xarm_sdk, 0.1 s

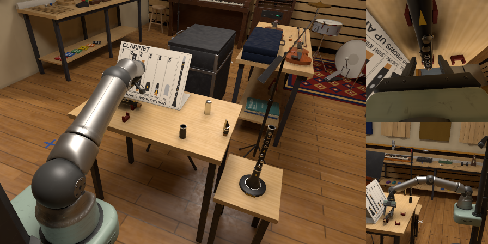R 724 322 788, -1 55 -84, -100 -2 0, 57. Base. Camera -228 -403 1467, 77 28 -58, 38 -92 6
arm.set_servo_cartesian([723.7, 322.3, 788.2, 179.9, 33.3, -88.7])
arm.set_gripper_position(440)
base.move(0.0, 0.0, 0.0)

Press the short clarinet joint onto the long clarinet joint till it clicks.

arm.set_servo_cartesian([724.0, 333.2, 771.2, 180.4, 33.0, -88.5])
arm.set_gripper_position(363)
